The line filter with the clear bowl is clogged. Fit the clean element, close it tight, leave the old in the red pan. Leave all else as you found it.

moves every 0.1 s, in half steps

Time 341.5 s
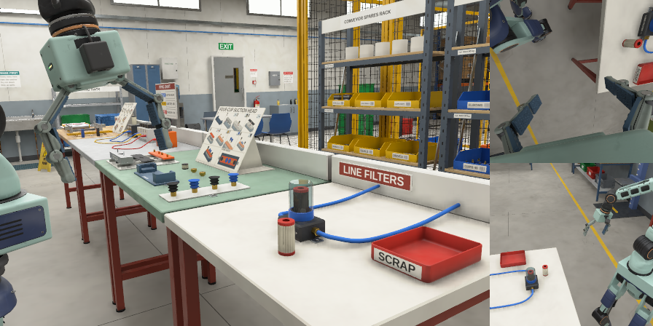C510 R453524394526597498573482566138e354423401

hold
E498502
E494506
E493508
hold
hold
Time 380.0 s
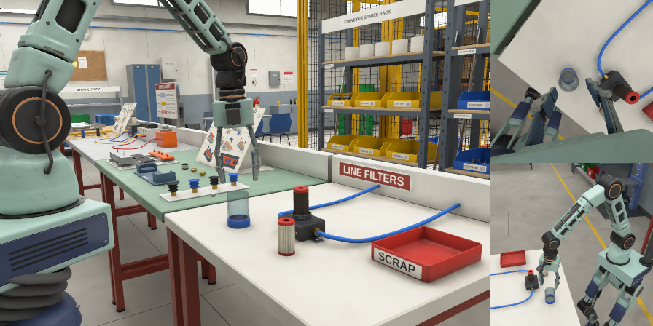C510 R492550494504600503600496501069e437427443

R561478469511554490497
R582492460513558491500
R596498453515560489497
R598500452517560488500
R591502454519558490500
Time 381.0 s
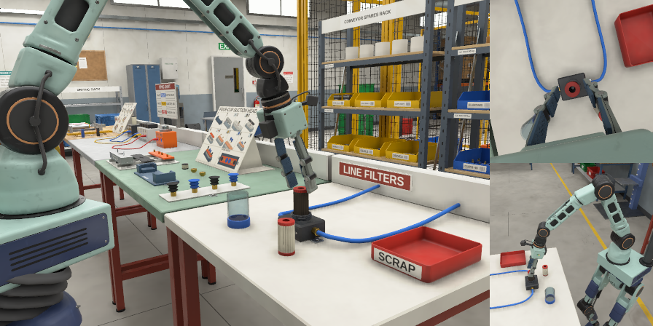C510 R528552476528595515553498415058e446430441

R500544500505512497500
R500532502
R500520500500500500474
hold
R498502500
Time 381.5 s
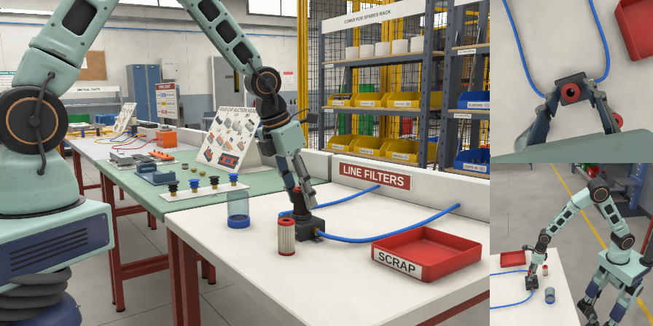C510 R529561475531594516546500411050e450432443

hold
hold
R500500500500500500494
hold
hold
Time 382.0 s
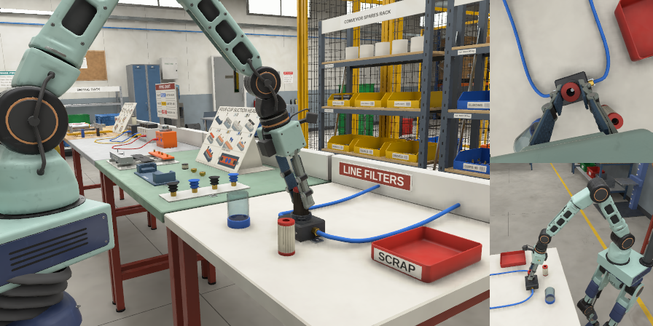C510 R528561475531594516546500411035e450432443

R500478500
R500456500
R500444500500502500500
R505442497500504500500
R520454486500508500500
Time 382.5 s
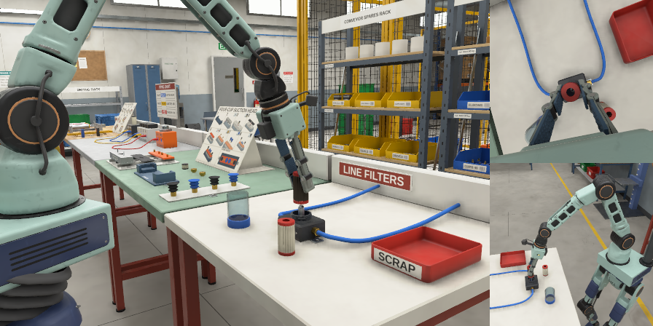C510 R528552475531594515545500411035e444428440

R536472472500510502500
R558488454500510502500
R574496442500510500500
R581500435500512498500
R583500436500514498500
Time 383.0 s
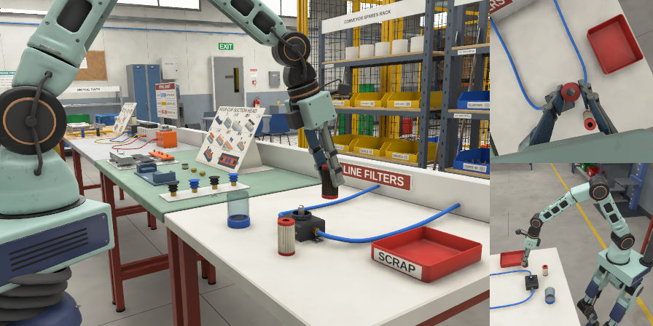C510 R545546462531594512535500406035e452432438

R581500435498512500500
R584500434499512498500
R583500436500512498500
R583500436500514498500
R578508441500514498500
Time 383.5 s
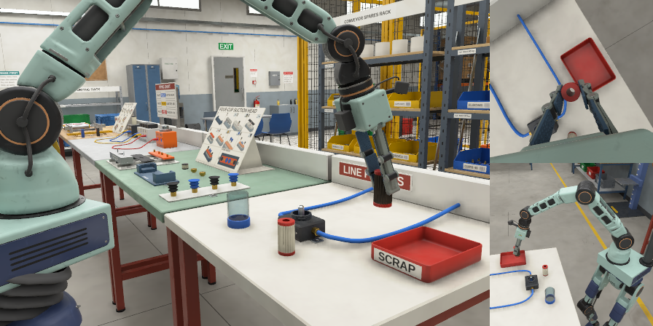C510 R568546444532594508523500403035e467441435

R569520445499514498500
R551538459499512498500
R532550477500510498500
R514546491500508498500
R505532497
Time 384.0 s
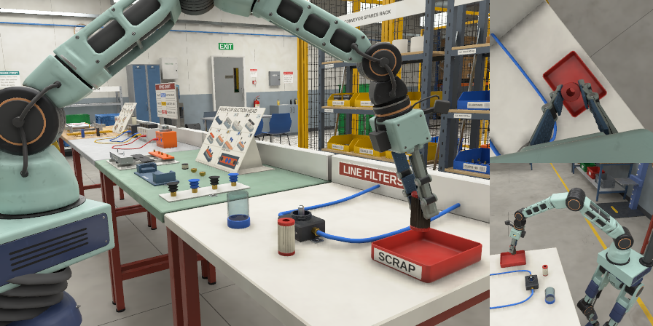C510 R581556435533594505513500401035e478452433

R500516500
hold
R498500500
hold
R500502500
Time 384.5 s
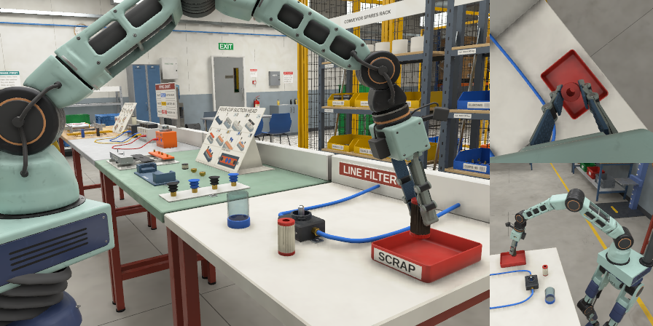C510 R581558435534594504512500401035e478453433

R500516500
R500532500
R500540500
R500540500
R500534500
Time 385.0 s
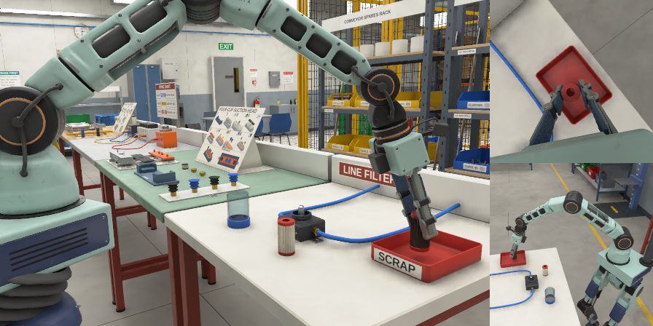C510 R581567435534594504512500401035e481456434

R500526500
R500516500
R500510500
R500504500
hold
hold
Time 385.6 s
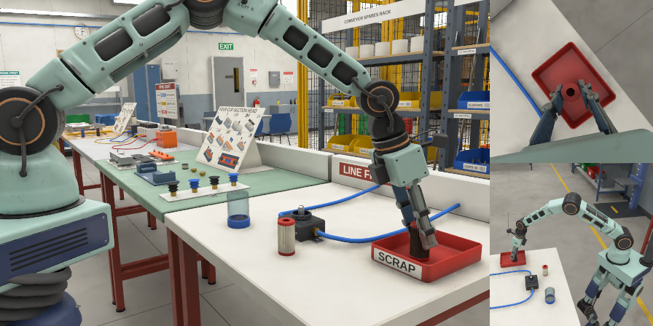C510 R581570435534594504512500401035e482458433

R500504500500500500521
hold
hold
hold
hold
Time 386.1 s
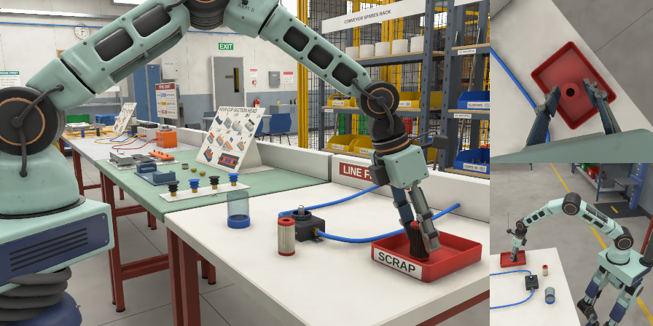C510 R581571434534594504512500401056e482458433

hold
R500488500
R498470500
R498452500
R498438500500498500500e480476507
R491440502500496502504e476472507
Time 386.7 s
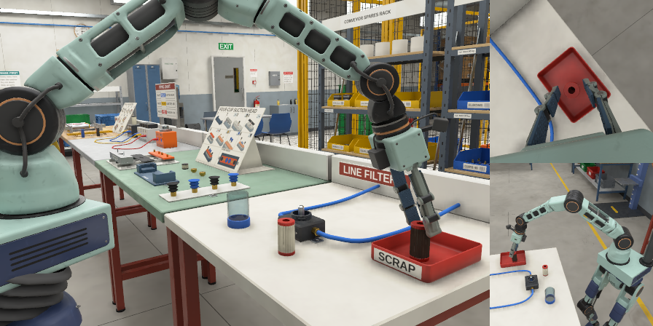C510 R580561434534594505513500401056e479454434

R474454506500496502500e471464501
R451472509500496502505
R427486513500494502500
R411496518500494502503
R403500518500494502500
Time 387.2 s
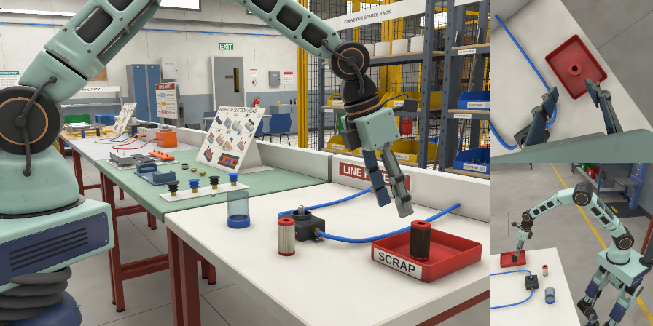C510 R565554438533594506518500402067e467441434

R401500517500492502504
R401502517499492504500
R405504518499494504504
R403506518499494504500
R403504518501492504503
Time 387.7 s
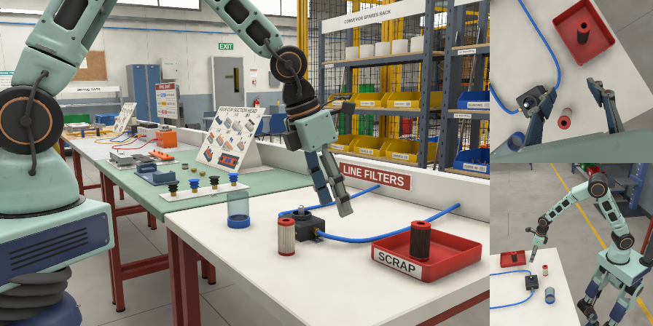C510 R537555443532595507525499403074e450429433

R405506518501492502500
R414508516500494502500
R424508515499496504500
R444506511499496504503
R464506506
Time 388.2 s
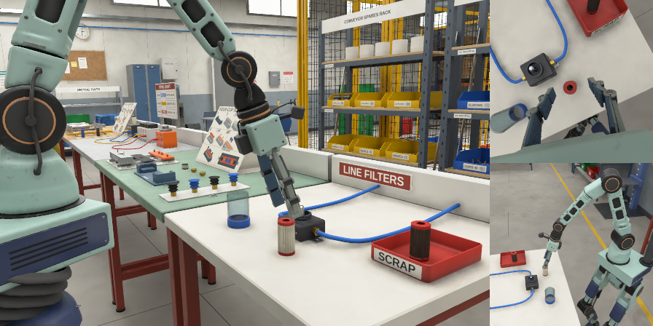C510 R515556447530595509530500405080e438423430

R481504504
R491502502
hold
hold
hold
R506516501500500500493
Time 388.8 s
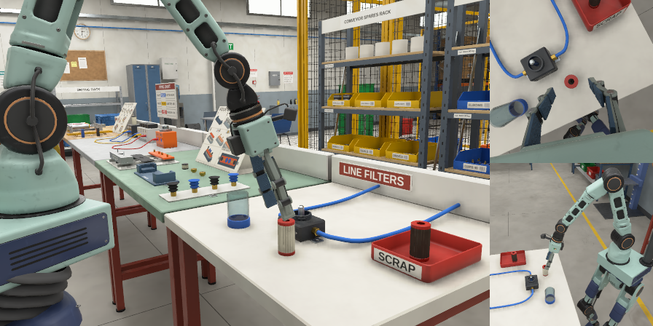C510 R512557447529595509530500405080e436423430

R512532503500500500482
R518544504
R518548504500500500487
R514542503
R512532503500500500497
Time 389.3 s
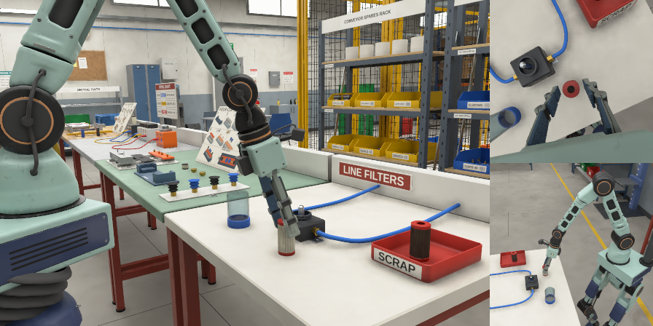C510 R516568448529595509530500405056e448428433

R508522502
R505514503
hold
R500502500
R500500498500500498477
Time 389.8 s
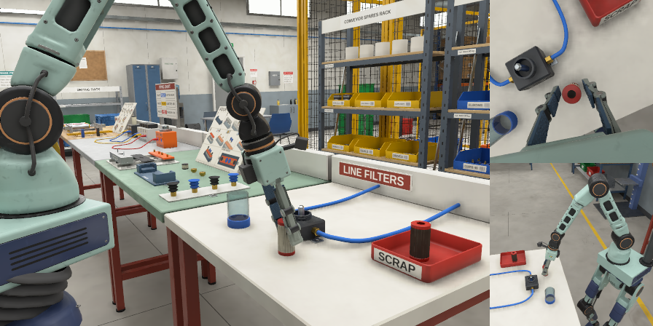C510 R518571449529595509530500405054e451430434

hold
hold
hold
hold
hold
R498478500500498500495
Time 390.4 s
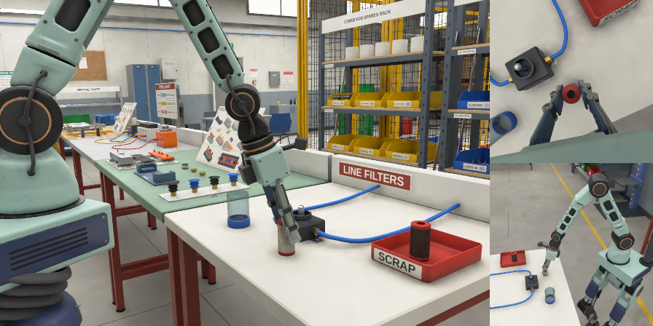C510 R518571448530595509530500405034e451430433

R500452502500496500500
R501426506500494502500
R505414514500492502500
R515416530500490500500
R523430551500490500500
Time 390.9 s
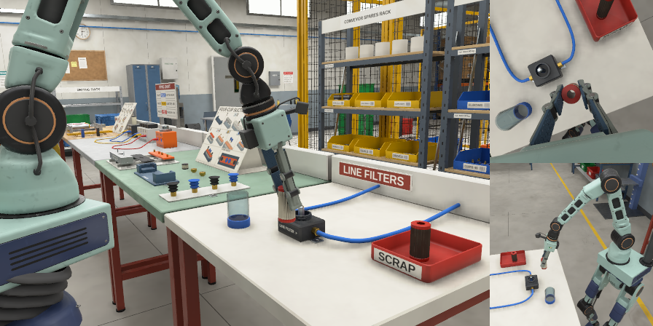C510 R519552452529595511537500407034e438424431

R533458576500492500500
R540482590500492500500
R537506585500490500500
R532518573500490498500
R520526546
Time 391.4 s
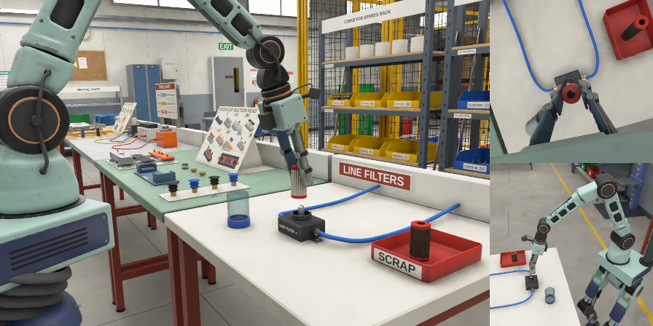C510 R528548473527595513544499410034e444428440

R509526521502498499500
R503516505
hold
R498500500500498500500
hold
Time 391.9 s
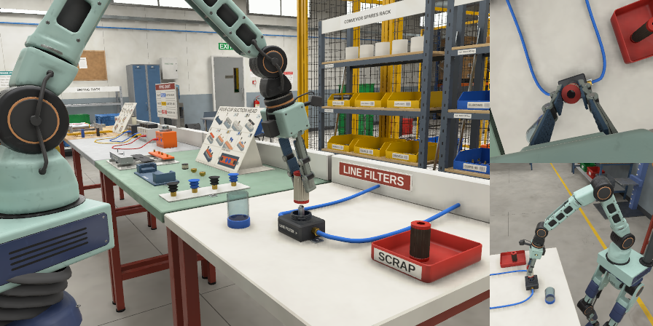C510 R530552476527595514546500411034e446430442

hold
R500506498
R499514498
R498516500
R500514500
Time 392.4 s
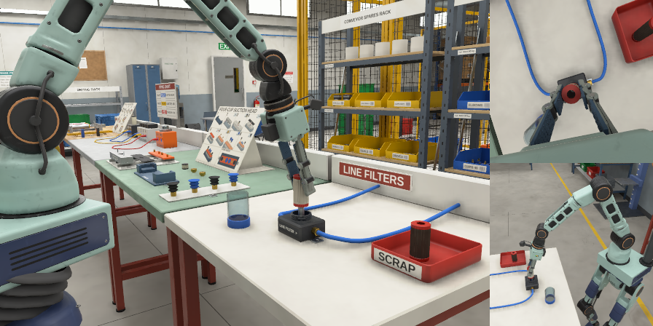C510 R529554476527595514546500411034e447431442

R500516500
R500520500
R500524500
R500526500
R500522500
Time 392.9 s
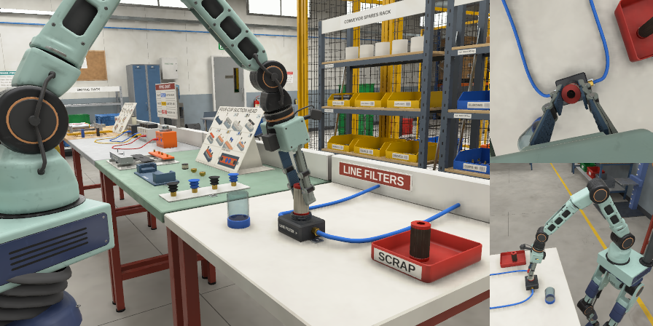C510 R529559476527595514546500411034e450433444

R500514500
R500508500
hold
hold
R500500500
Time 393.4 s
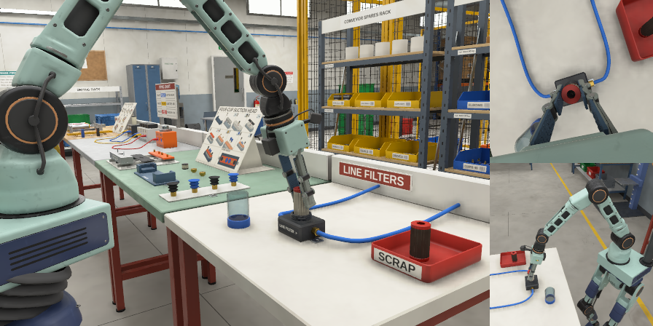C510 R529561476527595514546500411034e451433444

hold
hold
hold
R502500500500500500522
hold
hold
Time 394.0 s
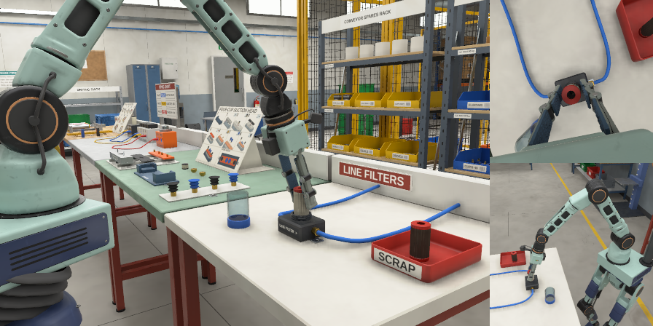C510 R530561476527595514546500411043e451433444

hold
hold
hold
R498494500
R498474500
R498454500498496501504
